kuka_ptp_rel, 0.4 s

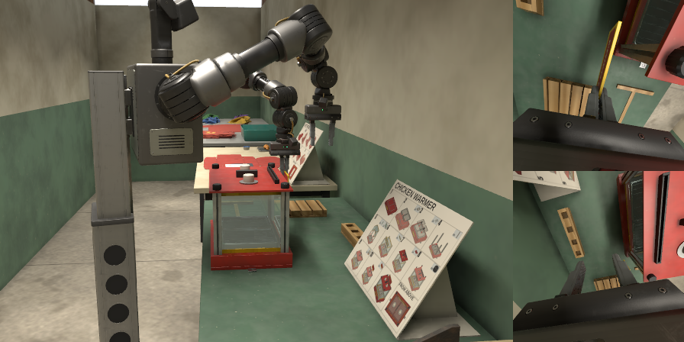R joints 120 3 -117 85 -67 32 94, 552 -58 352, 0 0 -100, -98 22 0, 50. L joints 102 23 -116 103 -67 6 -114, 516 180 202, 0 0 -100, -97 22 0, 3. Torso joints 765. Base. Camera -134 -1461 566, 31 93 -20, 95 -31 0

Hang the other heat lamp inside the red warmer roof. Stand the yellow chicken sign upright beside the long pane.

R: PTP_REL {A1 -0.63, A2 -0.82, A3 -3.47, A4 -6.84, A5 0.09, A6 2.64, A7 -6.21}
L: GRIP(0.5)
